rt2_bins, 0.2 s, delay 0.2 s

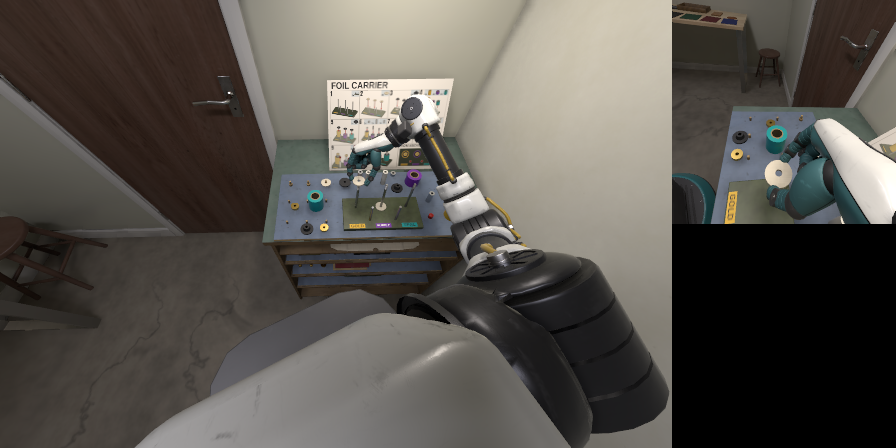R 444 -292 164, -30 34 -89, 75 66 0, 18, tips 15 24 124, 15 69 125, 7 45 64, -10 43 57, -22 42 51. Base. Camera 57 -35 672, 47 -22 -86, -42 -91 0

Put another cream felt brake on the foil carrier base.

0 128 128 128 128 128 128 246 128 128 128 128 128 128 128 128 129 128 128 129 128 128 128 128 128 128
